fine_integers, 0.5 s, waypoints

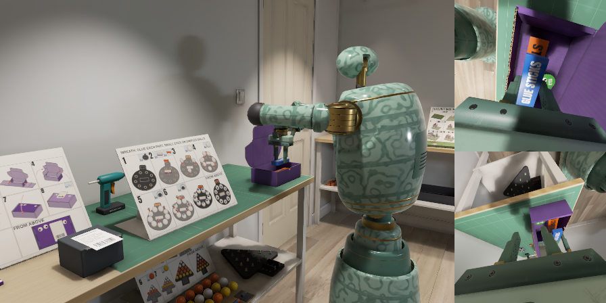R 552 -205 959, 0 59 -81, -100 0 1, 43. L 462 -2 900, 0 0 -100, 100 0 0, 37. Base. Camera -368 1438 1249, 62 -77 -18, -78 -62 -1
55173,-20481,95850,-18543,18667,6140,4290,46187,-179,90011,22253,22161,-72,3717,0,0,0

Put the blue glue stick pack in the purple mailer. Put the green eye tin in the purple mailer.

55183,-20480,95809,-18519,18667,6148,4290,46181,-113,88451,22256,22163,-71,3304,5,5,0
